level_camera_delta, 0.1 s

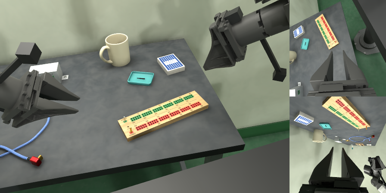R 129 342 483, -76 55 33, -40 0 -92, 21. L -163 309 337, 62 75 23, 3 27 -96, 26. Camera 502, -5 67 74, 100 8 0

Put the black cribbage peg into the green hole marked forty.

R487507512499498497500 L507502503505510510500
